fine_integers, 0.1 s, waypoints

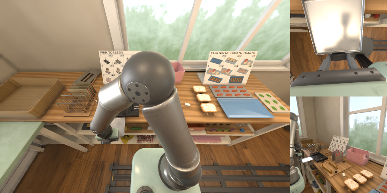R 190 353 843, 0 0 -100, 8 -100 0, 49. Base. Camera 9 150 1481, 64 0 -77, 0 -100 0
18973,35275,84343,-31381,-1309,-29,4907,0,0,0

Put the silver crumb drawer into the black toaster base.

19518,35224,84344,-31380,-1303,-58,3908,-3,17,0
